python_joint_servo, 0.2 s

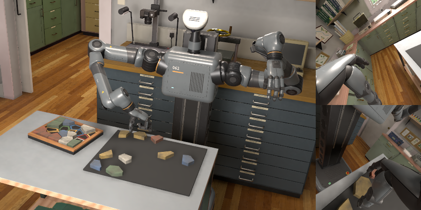R joints 62 94 -88 123 -52 53 88, 337 -173 50, -1 1 -100, -35 94 1, 55, tips 17 -2 123, 28 95 125, 6 44 75, -13 40 66. L joints -14 84 64 134 91 -108 48, 370 401 384, 0 0 -100, -96 -29 0, 96, tips 17 13 122, 29 -106 123, 6 -107 125, -18 -107 121. Torso joints 606. Base. Camera 1947 373 990, -87 -25 -42, -30 95 6
right.servo_j([1.088, 1.638, -1.544, 2.142, -0.905, 0.921, 1.529])
right.gripper.move(0.055)
right.move_thumb(0.017, -0.002, 0.123)
right.move_index(0.028, 0.095, 0.125)
right.move_middle(0.006, 0.044, 0.075)
right.move_ring(-0.013, 0.040, 0.066)
left.servo_j([-0.240, 1.460, 1.117, 2.337, 1.592, -1.881, 0.845])
left.gripper.move(0.096)
left.move_thumb(0.017, 0.013, 0.122)
left.move_index(0.029, -0.106, 0.123)
left.move_middle(0.006, -0.107, 0.125)
left.move_ring(-0.018, -0.107, 0.121)
torso.move(0.606)
base.move(0.000, 0.000, 0.000)

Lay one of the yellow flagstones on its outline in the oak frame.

right.servo_j([1.074, 1.613, -1.551, 2.123, -0.915, 0.912, 1.515])
right.gripper.move(0.048)
right.move_thumb(0.016, 0.003, 0.123)
right.move_index(0.027, 0.091, 0.125)
right.move_middle(0.006, 0.044, 0.074)
right.move_ring(-0.013, 0.040, 0.067)
